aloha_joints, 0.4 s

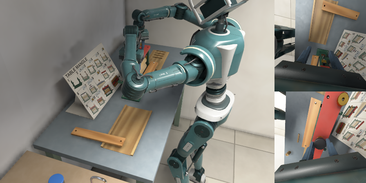R joints 101 8 -89 78 -80 95 -66, 472 24 273, 0 0 -100, 69 72 0, 38. L joints 105 72 -82 126 -72 106 -19, 334 291 307, 1 0 -100, 97 26 1, 60. Torso joints 480. Base. Camera -259 1109 952, 45 -66 -61, -83 -56 0
[1.841, 1.265, -1.424, 2.196, -1.265, 1.842, -0.329, 0.55, 1.758, 0.137, -1.551, 1.360, -1.398, 1.653, -1.144, 0.35, 0.480, 0.000, 0.000, 0.000]

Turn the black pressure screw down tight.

[1.840, 1.267, -1.425, 2.197, -1.267, 1.840, -0.330, 0.55, 1.799, 0.130, -1.611, 1.350, -1.342, 1.615, -0.256, 0.24, 0.481, 0.000, 0.000, 0.000]
